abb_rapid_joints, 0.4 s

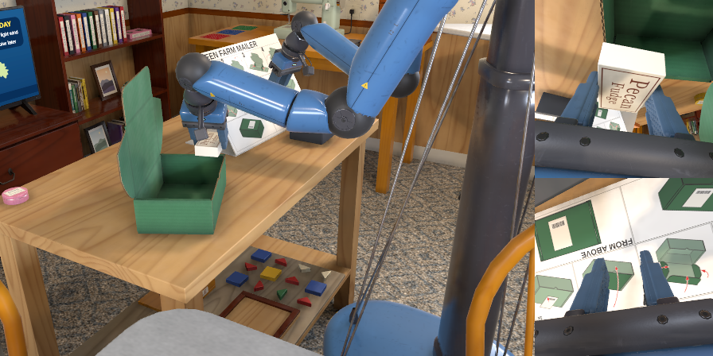R joints 37 -6 121 2 -88 1, 406 -453 900, 38 -25 -89, 60 80 4, 38. L joints -16 19 87 30 -96 -73, 529 -26 893, -1 -52 -86, 100 -7 2, 54. Torso joints 700. Base. Camera 303 1138 1343, 7 -90 -42, -100 -8 -1
T_ROB_R: MoveAbsJ [37.1,-6.3,121.1,1.9,-87.6,1.0], vmax, fine, tool0;
T_ROB_R: g_MoveTo 38.3;
T_ROB_L: MoveAbsJ [-15.7,19.0,86.8,30.3,-96.4,-72.5], vmax, fine, tool0;
T_ROB_L: g_MoveTo 53.7;
Set_torso [699.9];
Set_base [0.0,0.0,0.0];

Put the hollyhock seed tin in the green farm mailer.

T_ROB_L: MoveAbsJ [-11.7,20.5,71.0,29.3,-84.8,-77.4], vmax, fine, tool0;
T_ROB_L: g_MoveTo 51.8;
Set_base [0.0,-0.1,0.0];
